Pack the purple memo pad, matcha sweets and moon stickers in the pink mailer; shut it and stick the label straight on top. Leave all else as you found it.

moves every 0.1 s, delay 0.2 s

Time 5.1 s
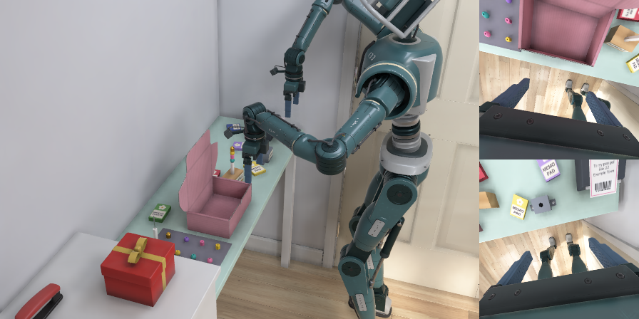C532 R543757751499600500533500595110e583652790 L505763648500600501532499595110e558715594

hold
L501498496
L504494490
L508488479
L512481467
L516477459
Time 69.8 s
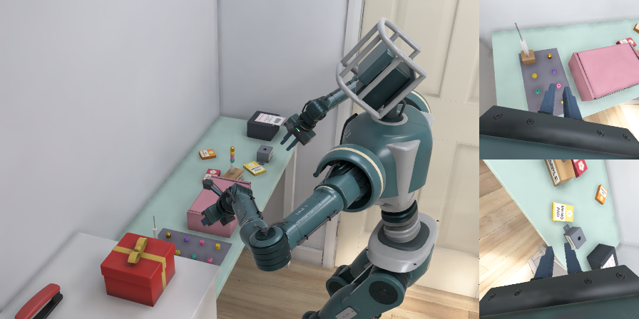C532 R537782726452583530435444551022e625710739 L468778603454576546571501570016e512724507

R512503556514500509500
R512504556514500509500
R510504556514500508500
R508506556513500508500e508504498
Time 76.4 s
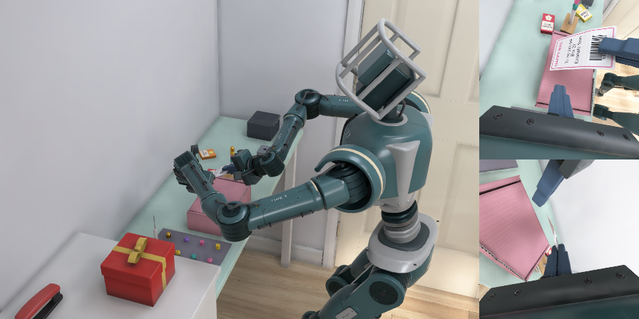C532 R480764654431545557455412516000e551720687 L464775641518582555595500469000e491734545

hold
hold
hold
R500507501
R499514502
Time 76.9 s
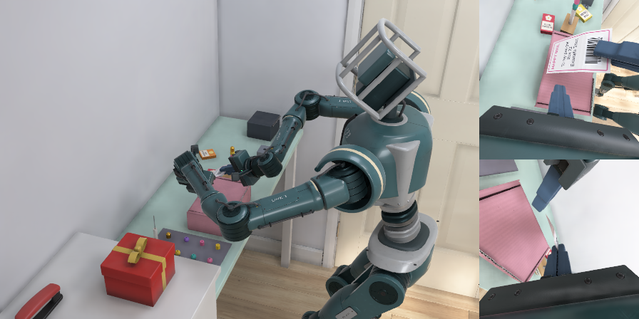C532 R479764654430545556455412515000e551720687 L464775641518582555595500469000e491734545

R498521502500499500500
R499524502e500511497 L500501501
R504524500e500509497 L501503507
R510523497 L502507514
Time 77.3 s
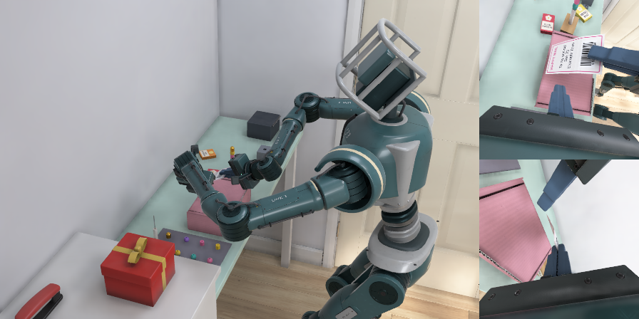C532 R478769654430545556455412515000e551723687 L464775641518582555595500469000e491734545

R512522496 L504513525
R512522496 L506518533
R509521497 L507520532
R507518498 L506520526
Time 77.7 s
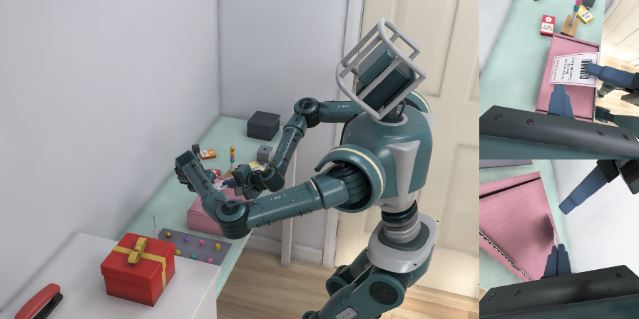C532 R481779654430545555456412515000e551728686 L465778646518582555595500469000e491735550

R504515499 L505517518
R503513499 L504514513
R501508499 L502512507
L501511502
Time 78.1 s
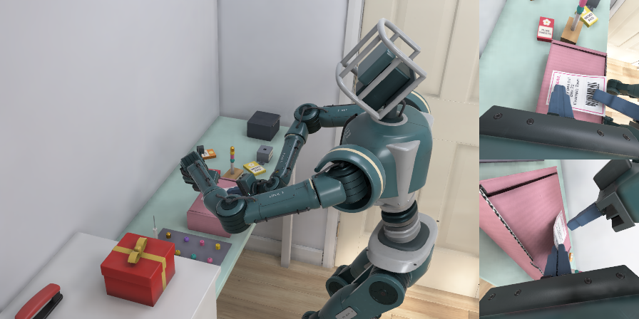C532 R484787653430545555455412515000e552732685 L468786658518582554595500469000e491739560

L500509500
L500508500e500500501
L500508500
hold
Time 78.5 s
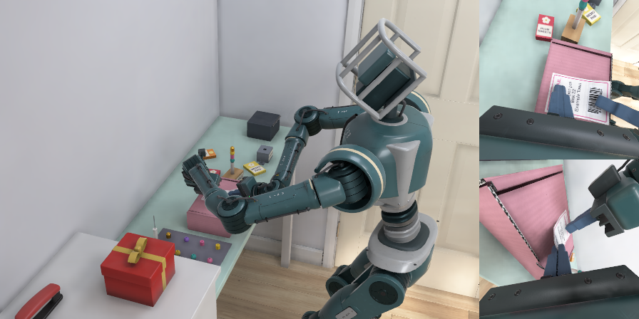C532 R485789652430545556456412515000e552734684 L468790660518582555595500469000e491741562

hold
hold
R500500500500500500510
R500500500500500500508
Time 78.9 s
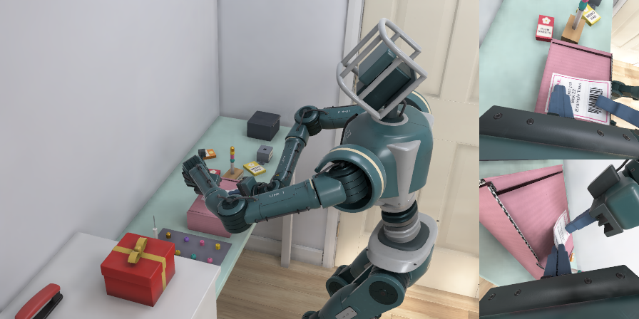C532 R485789652430544556456412515000e552734684 L468790660518581555595500469000e491741562

hold
hold
R498499501500500500509
R497496502
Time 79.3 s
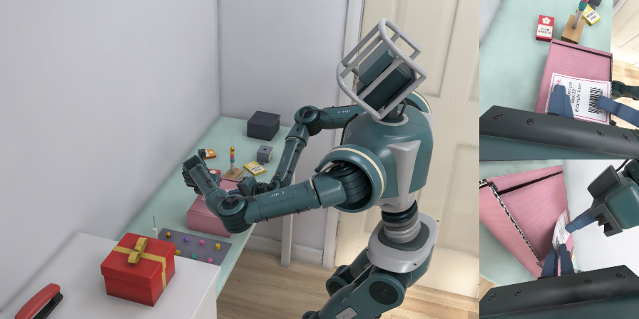C532 R485789652430544556456412514007e552734684 L468790660518581555595500469000e491741562

R497496502
R498498501
R501497498
R507494494
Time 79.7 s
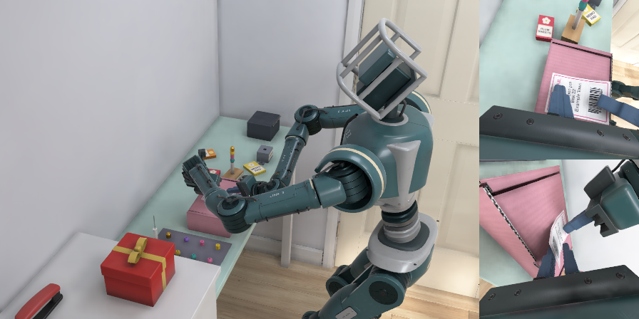C532 R484787653430544556456411514016e552733684 L468790660518581555595500469000e491741562

R516487488
R526478482e497489498
R527471494 L500504500
R518469519 L501496499
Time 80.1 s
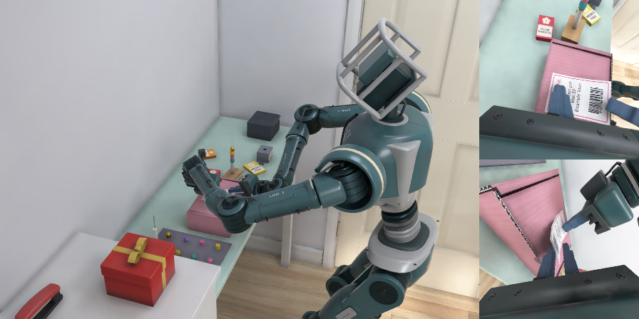C532 R488784650430544556456412514016e552732684 L468790660518581555595500469000e491741562

R508470542 L509491497
R504472551 L522491493
R503474551500500500540 L526499491
R502475552500500500540e526474542 L517507494
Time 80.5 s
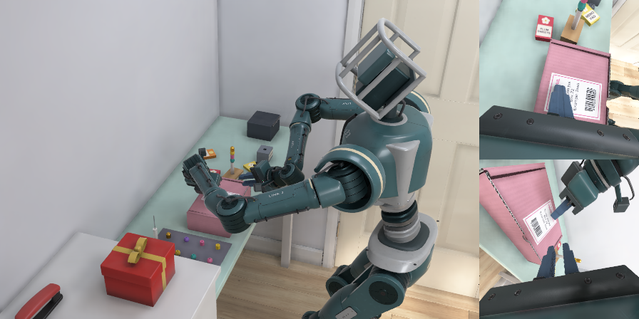C532 R496772656430544555456412515016e554724694 L469788659518582555595500469000e491740561

R501476552500500500540 L506510498
R501477551500501500540 L501510500
R500481542500501500532 L500508500
R498486530
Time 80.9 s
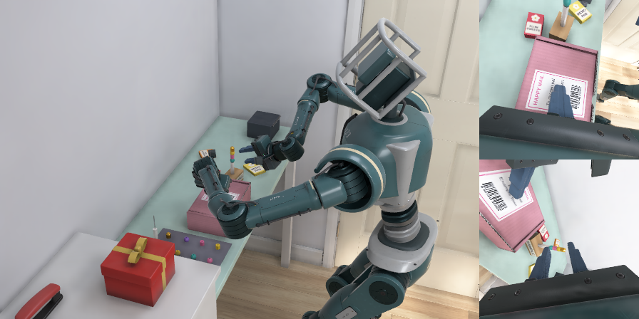C532 R497761677429544555456412515038e565714712 L477790657518582555595500469000e492741556

R496492517 L500502500
R497497507 L501495500
R499500502 L509491497
L522492493
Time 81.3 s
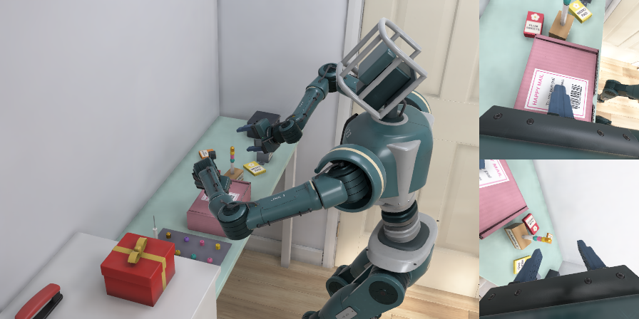C532 R496755690430545555456412515070e574709720 L477790657518582555595500469000e492741556

L526500491e501497484
L516507494
L505509498
L501510500
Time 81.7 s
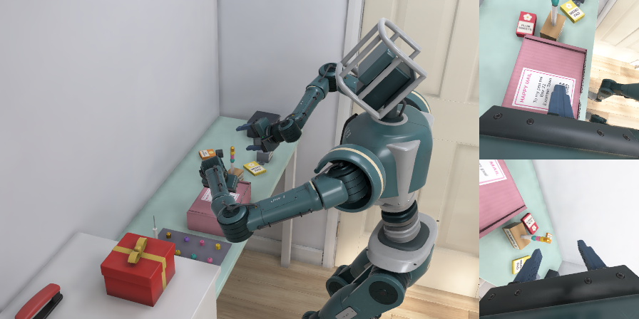C532 R496755691430544556456412515070e574709720 L484788654518582554595500469000e492740551

L500507500
R500500500
hold
hold
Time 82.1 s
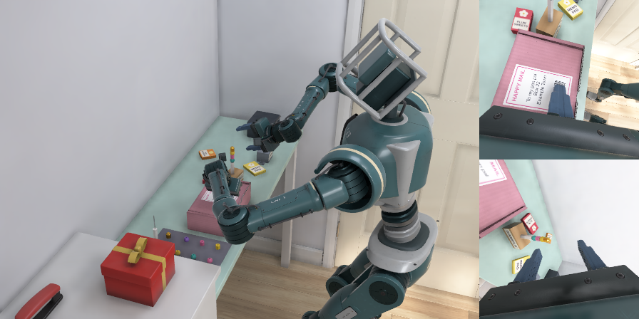C532 R496755691430544556456411515070e574709720 L485790654518582555595500469000e492741551

hold
hold
R499501501
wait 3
R499500500 L500498500
L502489499
L509475496
L519466490
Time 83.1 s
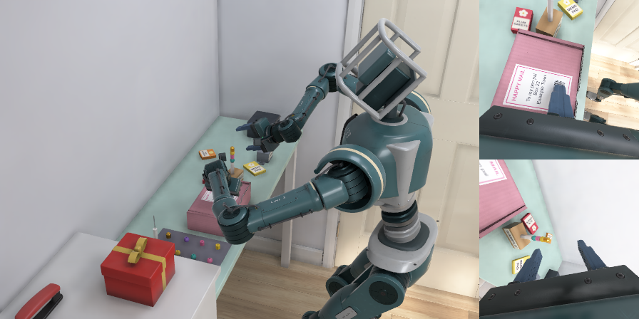C532 R496755691430545556456412515070e574710720 L485790654518582554595500469000e492741551

L530469482
L537475475500500500540
L541481472500500500540
L539485474500500500540e506489473
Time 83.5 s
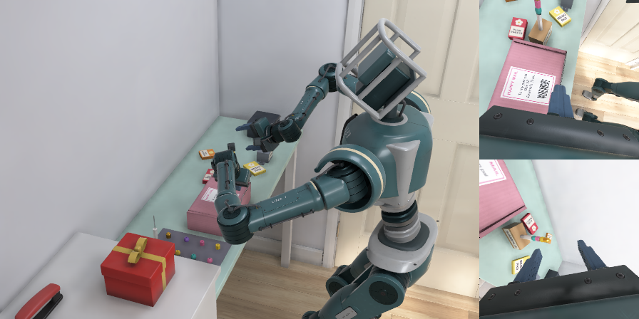C532 R496755691430544556456412515070e574710720 L495778648518582554595500469000e492736545

L531491481500500499540
L521495487500500499540
L510498494500500499540
L504499498500501500536
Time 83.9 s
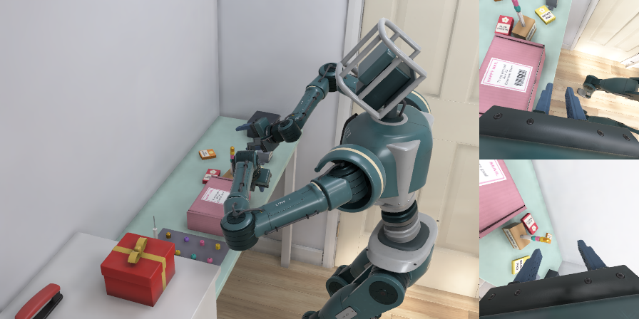C532 R496755691430544556456412515070e574709720 L509772639517582555595500469030e495732535

hold
hold
hold
hold
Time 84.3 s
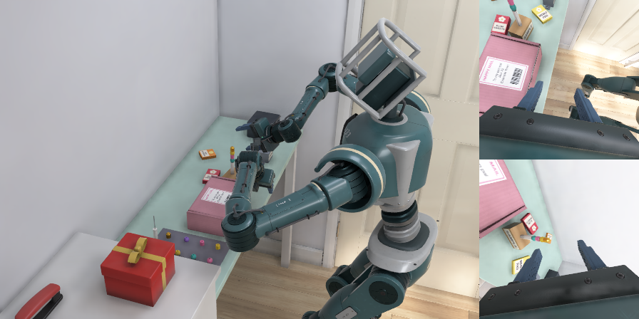C532 R496755691430544556456412515070e574709720 L511772638518582555595500469066e495732533

hold
hold
hold
hold
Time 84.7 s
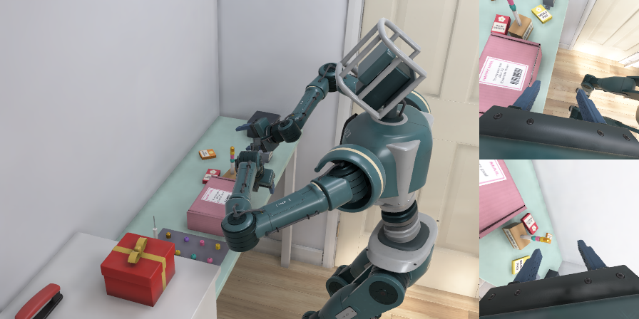C532 R496755691430544556456412515070e574709720 L511772638518582555595500469070e495732533

hold
hold
hold
hold
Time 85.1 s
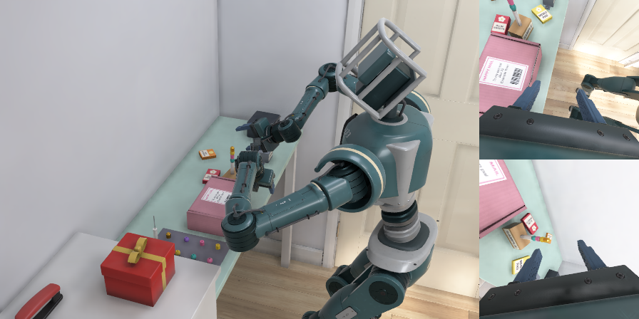C532 R496755691430544556456412515070e574709720 L511772638518582555595500469070e495732533

done
